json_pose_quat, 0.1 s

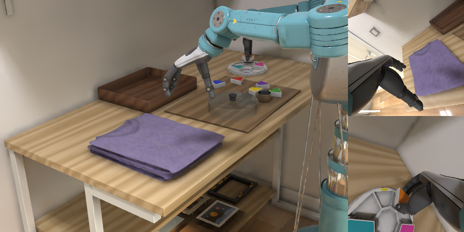R 469 -571 49, 1 -5 -100, 19 -98 5, 36, tips 15 18 124, 21 69 125, 4 69 126. L 430 390 233, 0 0 -100, -100 0 0, 96, tips 15 12 123, 21 -106 124, 4 -106 125. Base. Camera 55 1531 698, 32 -86 -40, -94 -33 -4
{"right": {"position": [0.469, -0.571, 0.049], "rotation": [0.024, 0.995, 0.094, 0.003], "gripper": 0.036, "thumb": [0.015, 0.018, 0.124], "index": [0.021, 0.069, 0.125], "middle": [0.004, 0.069, 0.126]}, "left": {"position": [0.430, 0.390, 0.233], "rotation": [0.000, 0.707, -0.707, 0.000], "gripper": 0.096, "thumb": [0.015, 0.012, 0.123], "index": [0.021, -0.106, 0.124], "middle": [0.004, -0.106, 0.125]}, "base": [0.000, 0.000, 0.000]}

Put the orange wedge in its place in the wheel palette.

{"right": {"position": [0.470, -0.571, 0.044], "rotation": [0.046, 0.994, 0.096, 0.004], "gripper": 0.021, "thumb": [0.016, 0.036, 0.121], "index": [0.021, 0.059, 0.122], "middle": [0.004, 0.062, 0.123]}, "left": {"position": [0.430, 0.390, 0.234]}}
